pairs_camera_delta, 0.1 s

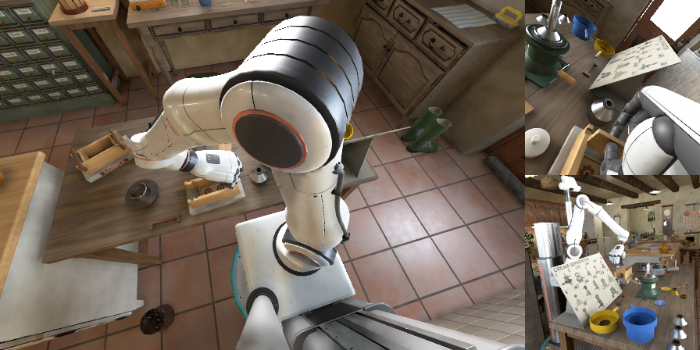R -127 11 713, 4 47 88, 97 -22 7, 0, tips 24 51 154, 26 75 157, 9 65 89, -14 61 80, -31 59 72. Base. Camera 739, 0 -47 -88

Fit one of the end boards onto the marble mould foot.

position x=-2 y=+8 z=+13 rotation rx=+0.5 ry=+1.8 rz=-1.0 thumb thumb_x=+1 thumb_y=+5 thumb_z=-2 index index_x=+1 index_y=-6 index_z=-3 middle middle_x=+0 middle_y=+0 middle_z=+0 ring ring_x=+1 ring_y=+0 ring_z=+1 little little_x=+1 little_y=+0 little_z=+0 | base forward=+0 left=+0 turn_left=+0.0
